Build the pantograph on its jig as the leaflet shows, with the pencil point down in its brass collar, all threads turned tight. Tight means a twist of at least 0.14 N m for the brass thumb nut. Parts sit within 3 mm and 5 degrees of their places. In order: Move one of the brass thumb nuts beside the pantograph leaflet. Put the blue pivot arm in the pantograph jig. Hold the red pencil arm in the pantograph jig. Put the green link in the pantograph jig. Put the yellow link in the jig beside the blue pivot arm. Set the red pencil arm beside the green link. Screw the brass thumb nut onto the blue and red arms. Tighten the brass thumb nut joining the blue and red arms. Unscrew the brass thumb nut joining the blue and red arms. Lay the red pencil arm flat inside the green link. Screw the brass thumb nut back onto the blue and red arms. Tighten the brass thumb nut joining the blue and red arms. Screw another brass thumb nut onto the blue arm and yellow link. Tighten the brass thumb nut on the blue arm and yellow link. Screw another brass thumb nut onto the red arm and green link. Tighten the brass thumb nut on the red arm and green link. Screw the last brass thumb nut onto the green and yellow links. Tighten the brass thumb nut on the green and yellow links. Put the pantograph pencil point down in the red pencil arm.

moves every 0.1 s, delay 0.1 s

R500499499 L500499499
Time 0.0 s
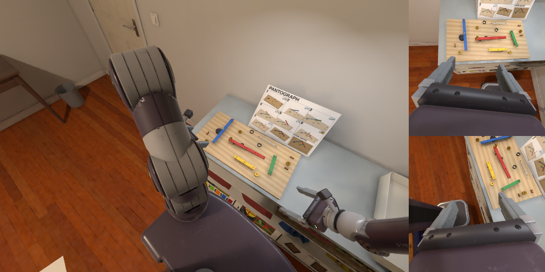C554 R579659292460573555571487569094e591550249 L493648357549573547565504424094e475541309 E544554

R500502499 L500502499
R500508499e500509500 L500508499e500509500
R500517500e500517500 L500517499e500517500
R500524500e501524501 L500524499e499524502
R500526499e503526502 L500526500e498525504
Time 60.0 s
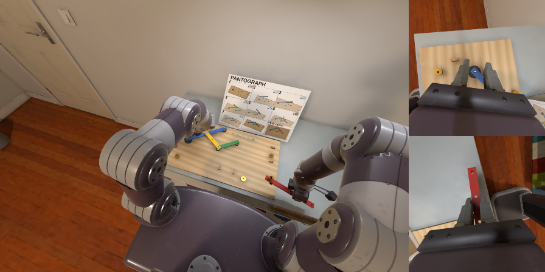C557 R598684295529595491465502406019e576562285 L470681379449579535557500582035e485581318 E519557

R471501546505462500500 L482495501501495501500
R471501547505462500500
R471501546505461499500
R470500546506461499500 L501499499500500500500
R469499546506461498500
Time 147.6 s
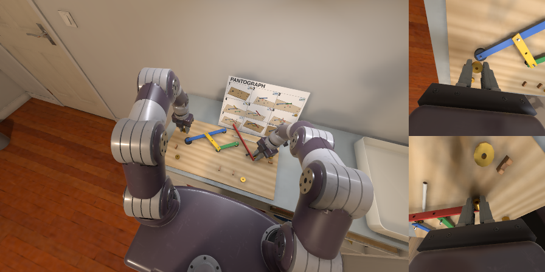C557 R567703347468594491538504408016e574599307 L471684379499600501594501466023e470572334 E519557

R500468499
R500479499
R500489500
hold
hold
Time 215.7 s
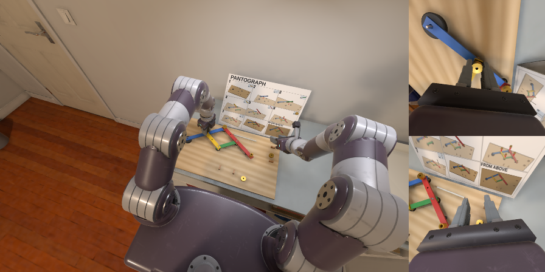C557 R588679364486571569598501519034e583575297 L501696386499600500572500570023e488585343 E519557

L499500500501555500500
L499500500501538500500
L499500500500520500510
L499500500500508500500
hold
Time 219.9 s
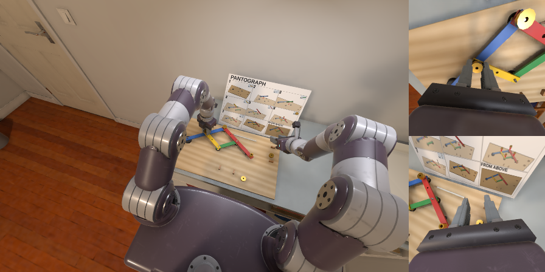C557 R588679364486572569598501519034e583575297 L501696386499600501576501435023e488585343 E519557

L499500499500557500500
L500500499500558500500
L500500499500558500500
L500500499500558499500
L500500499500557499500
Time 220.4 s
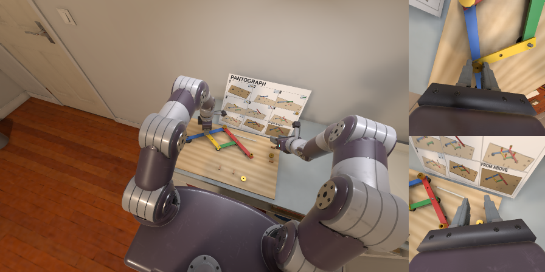C557 R588679364486572569598501519034e583575297 L501696386499600501491501400023e488585343 E519557

L499500499500557500500
L499500499500558500500
L499500499500558500500
L499500499500557500500
L499500499500558500500
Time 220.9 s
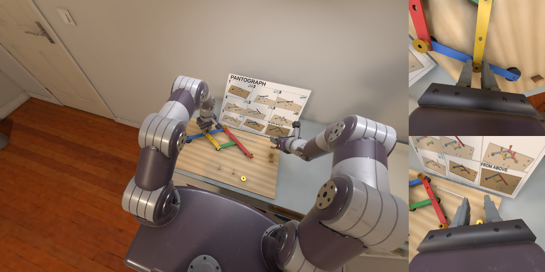C557 R588679364486571569598501519034e583575297 L501696386499600501410500457023e488585343 E519557

L499500499500558500500
L499500499500558500500
L499500499500557500500
L499500499500557500500
L499500499500558500500
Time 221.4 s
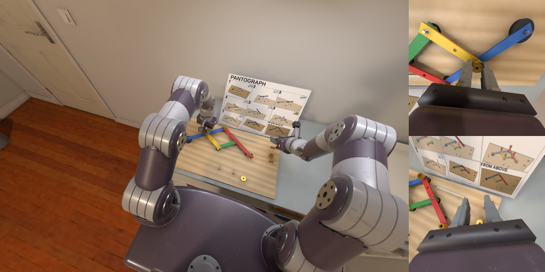C557 R588679364486571569598501519034e583575297 L501696386499600501417499556023e488585343 E519557

L499500499500558500500
L499500499500557500500
L499500499500557500500
L499500499500558500500
L499500499500558500500
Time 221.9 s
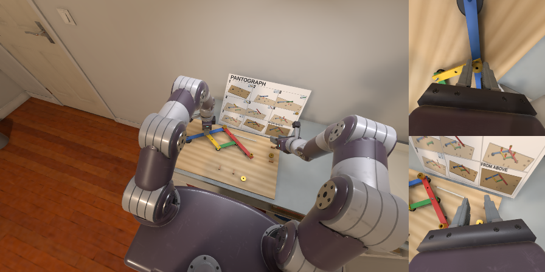C557 R588679364486571569598501519034e583575297 L501696386499600501507499600023e488585343 E519557

L499500499500558500500
L499500499500557500500
L499500499500558500500
L499500499500555500500
L499500499500539500500
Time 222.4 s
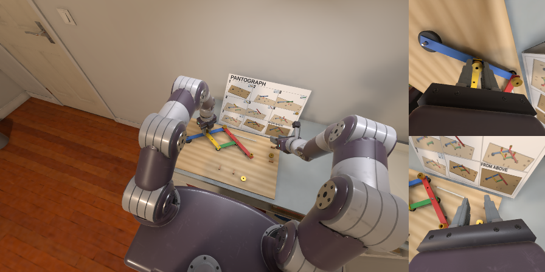C557 R588679364486571569598501519034e583575297 L501696386499600501590500544023e488585343 E519557

L499500499500521500510
L499500499500508500500
hold
hold
L500498500500496500500
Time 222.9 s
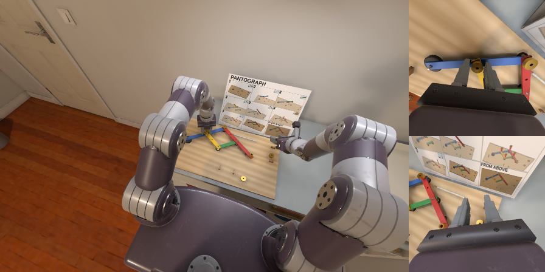C557 R588679364486572568598501519034e583575297 L501696386499600501600501507033e488585343 E519557

L500498500500477500500
L500499499500456500500
L500499499500444500500
L500499499500442500500
L499499499500442500500
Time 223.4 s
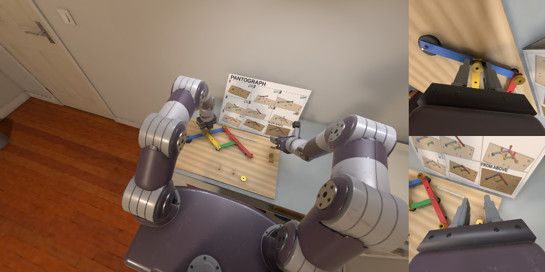C557 R588679364486571569598501519034e583575297 L501696386500600501583500556033e488585343 E519557

L499499499500443501500
L500499499500443501500
L500499499500442500500
L500499499500442500500
L499499500500442500500
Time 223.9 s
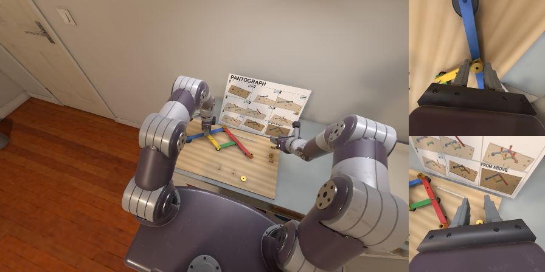C557 R588679364486572568598501519034e583575297 L501696386499600501493499600033e488585343 E519557

L500499500500442500500
L499499499500443500500
L500499499500443500500
L500499499500442500500
L500499499500442500500
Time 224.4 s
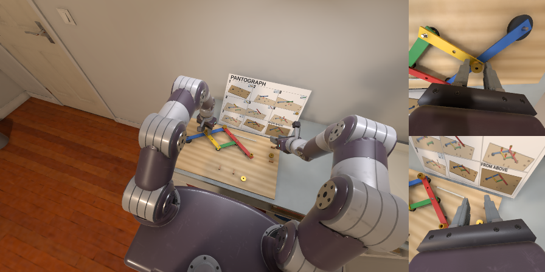C557 R588679364486572569598501519034e583575297 L501696386499600501410499544033e488585343 E519557

L499499499500443500500
L499499499500443500500
L499499499500442500500
L500499499500442500500
L500499499500443500500
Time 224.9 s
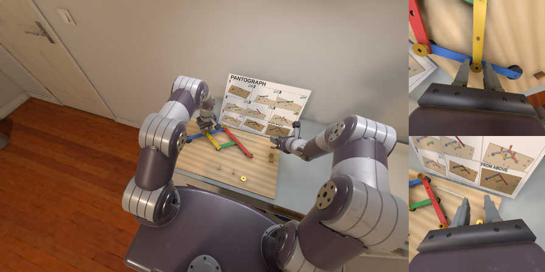C557 R588679364486572569598501519034e583575297 L501696386499600501417500445033e488585343 E519557

L500499499501443500500
L499499499501442500500
L500499499500442500500
L500499500500442500500
L500499500500443500500
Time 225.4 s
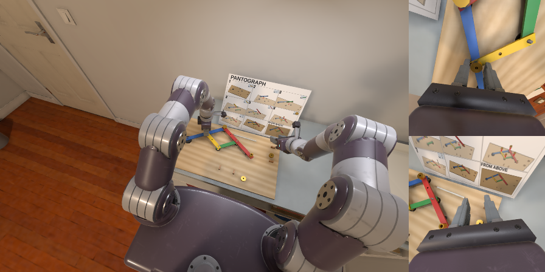C557 R588679364486571569598501519034e583575297 L501696386499600501506501400033e488585343 E519557

L499499499500446500500
L499499499500461500500
L500499499500479500467
L500499499500492500500
hold
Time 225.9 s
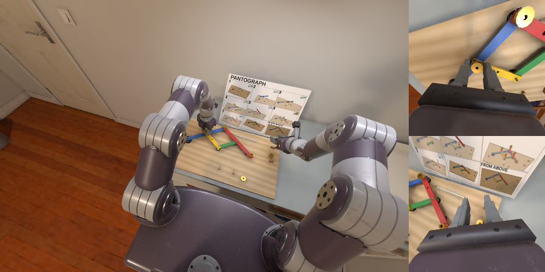C557 R588679364486572569598501519034e583575297 L501696386500600501574501433024e488585343 E519557

hold
hold
hold
L499499499501523500500
L499499499501546500500
L500499499500557500500
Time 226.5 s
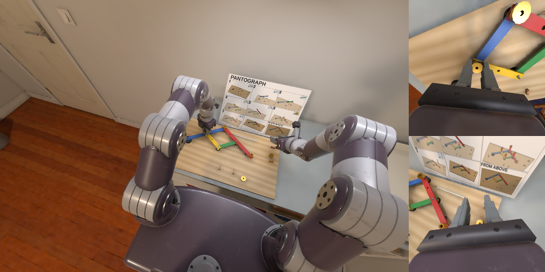C557 R588679364486572568598501519034e583575297 L501696386499600501560501420023e488585343 E519557

L500499499500558500500
L499499499500558500500
L499499499500557500500
L499499499500557500500
L499499499500558500500
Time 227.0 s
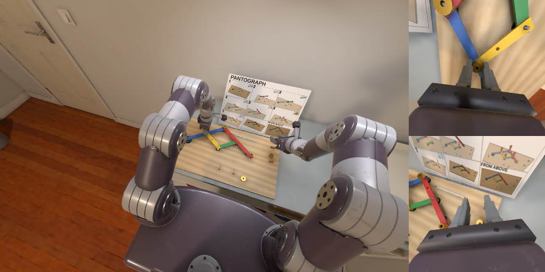C557 R588679364486572568598501519034e583575297 L501696386499600501462501408023e488585343 E519557

L499499499500558500500
L499499499499558500500
L499499499499558500500
L499499499500558499500
L499499499500557500500
